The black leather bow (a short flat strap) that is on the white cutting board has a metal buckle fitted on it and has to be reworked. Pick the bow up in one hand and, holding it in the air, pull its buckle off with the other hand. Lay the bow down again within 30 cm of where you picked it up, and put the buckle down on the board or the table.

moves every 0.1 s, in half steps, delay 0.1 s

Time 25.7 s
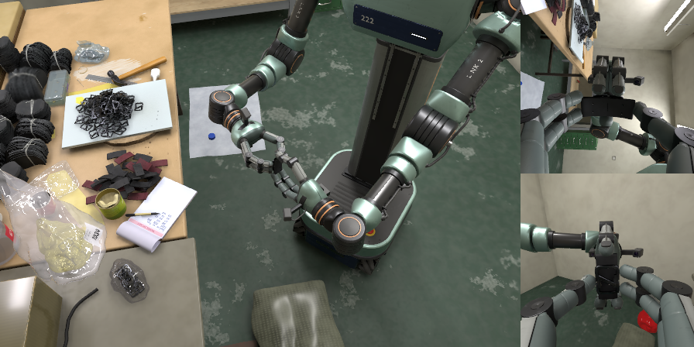C553 R503694405559502419419497441027t500478645i512522646m488522646e516700516 L506693401442501581501400502057t500538645i512464647m488464647e594677411

Rt500499500
hold
Rt500499500
Rt500499500
Rt500504500i500496500m500497500
Rt500505500i500495500m500496500
hold
Rt500501500i500499500m500500501
Rt500504499i500497499m500498500
Rt500506498i500496499m500497499
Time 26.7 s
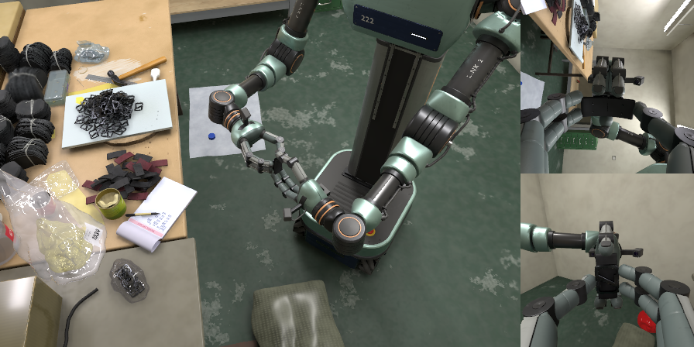C553 R503694405559502419419497441025t500479646i512521647m488521647e516700516 L506693401442501581501400502057t500538645i512464647m488464647e594677411

Rt500507497i500494498m500495498
Rt500507498
Rt500506498m500496499
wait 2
Rt500503499i500497499m500498499
Rt500500501i500499500m500499500
Rt500498500i500502500m500501500
Rt500497500i500503500m500503500
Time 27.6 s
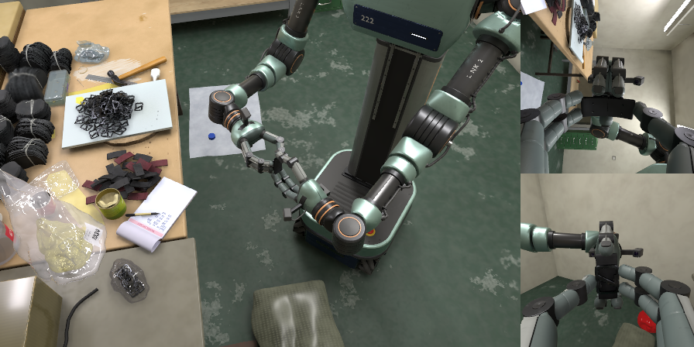C553 R503694405559502419419497441025t500479646i512521647m488521646e516700516 L506693401442501581501400502057t500538645i512464647m488464647e594677411

hold
hold
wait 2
R502498501500498500500
R501498503500496500500
R501496503500496500500
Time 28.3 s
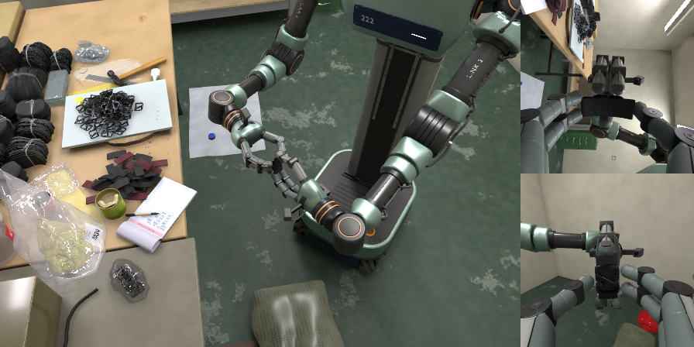C553 R503694405560502420420497440030t500476646i512524647m488523646e516700516 L506693401442501581501400502057t500538645i512464647m488464647e594677411

R502496501
R502498501
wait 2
Rt500505500i500495500m500496500
hold
Ri500495500m500496500
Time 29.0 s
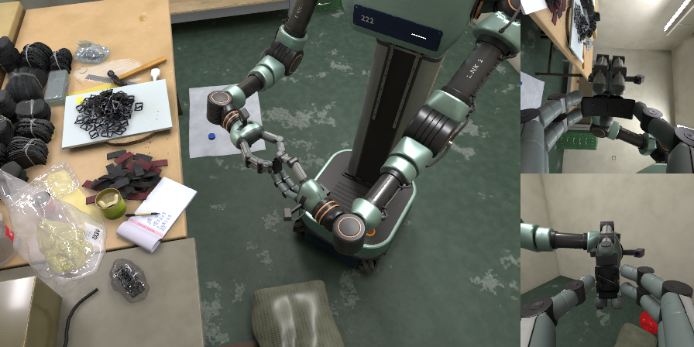C553 R503693405561502421421497439027t500478646i512522647m488522646e515699515 L506693401442501581501400502057t500538645i512464647m488464647e594677411

Rt500502499i500499499m500499500
Rt500506497i500496498m500498499
Rm500497499
Rt500507498i500495499m500496499
Rt500506499
hold
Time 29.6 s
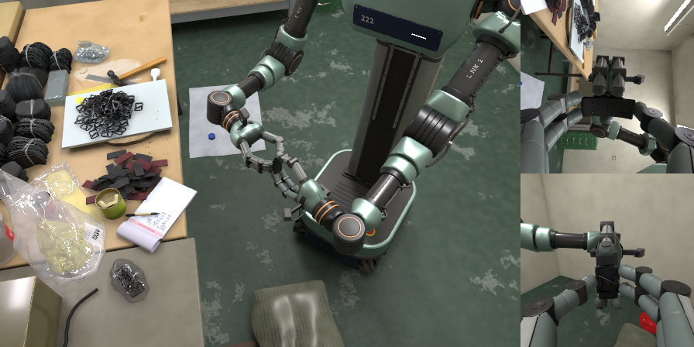C553 R503693405561502421421497439024t500480645i512521647m488521646e515699515 L506693401442501581501400502057t500538645i512464647m488464647e593677411

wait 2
Rt500509497i500492498m500494498
Rt500514495i500489497m500490497
Rt500514494i500488496
Rt500515494m500490497
hold
Rt500514495i500488496
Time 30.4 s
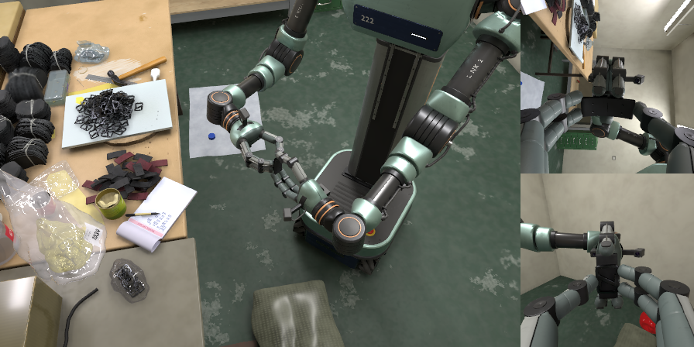C553 R503693405561502421421497439022t500481645i512520647m488520646e515699515 L506693401441501581501400502057t500538645i512464647m488464647e594677411

hold
hold
hold
R501498503
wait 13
R501498503
hold
R501498503
R501498503t500511496
Ri500494499m500496499
